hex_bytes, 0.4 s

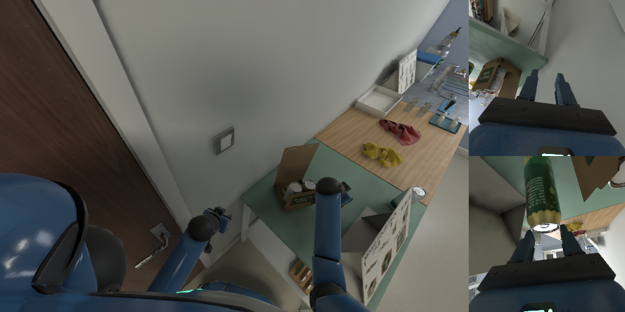R 463 708 384, 65 71 28, -40 0 92, 51. L -42 732 300, 25 82 51, -90 0 43, 36. Base. Camera 918, 0 76 65, 100 0 0

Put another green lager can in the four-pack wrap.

75D9568445577FA54D8ED8008008008008008009EF800800800
